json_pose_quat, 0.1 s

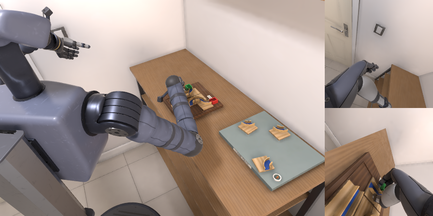R 617 -300 46, 32 -44 -84, 81 59 0, 9, tips 16 29 124, 15 62 125, 7 45 63, -10 43 56, -22 42 51. L 489 113 397, 61 -55 -56, -44 -83 33, 96, tips 15 12 123, 21 -106 124, 4 -106 125, -13 -107 122, -28 -104 102. Camera -324 -467 795, 72 23 -66, 19 -97 -13
{"right": {"position": [0.617, -0.300, 0.046], "rotation": [0.254, 0.433, 0.856, -0.127], "gripper": 0.009, "thumb": [0.016, 0.029, 0.124], "index": [0.015, 0.062, 0.125], "middle": [0.007, 0.045, 0.063], "ring": [-0.010, 0.043, 0.056], "little": [-0.022, 0.042, 0.051]}, "left": {"position": [0.489, 0.113, 0.397], "rotation": [0.253, 0.873, -0.139, 0.392], "gripper": 0.096, "thumb": [0.015, 0.012, 0.123], "index": [0.021, -0.106, 0.124], "middle": [0.004, -0.106, 0.125], "ring": [-0.013, -0.107, 0.122], "little": [-0.028, -0.104, 0.102]}}

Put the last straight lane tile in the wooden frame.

{"right": {"position": [0.617, -0.300, 0.044], "rotation": [0.251, 0.433, 0.856, -0.128], "gripper": 0.000, "thumb": [0.017, 0.044, 0.120], "index": [0.017, 0.047, 0.121], "little": [-0.021, 0.042, 0.051]}, "left": {"position": [0.490, 0.112, 0.396], "rotation": [0.253, 0.874, -0.138, 0.392]}}
